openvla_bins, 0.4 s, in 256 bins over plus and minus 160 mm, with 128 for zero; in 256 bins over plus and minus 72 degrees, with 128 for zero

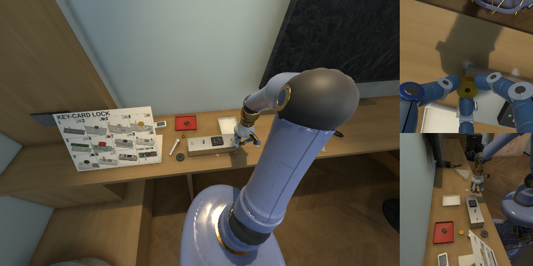R 203 49 734, 1 63 78, -99 -10 10, 20, tips 0 -17 146, 17 10 146, -15 9 146. Camera 701, 0 -63 -78

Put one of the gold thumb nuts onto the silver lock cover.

109 105 137 128 83 71 10 128 128 128 128 128 128 128 128 128
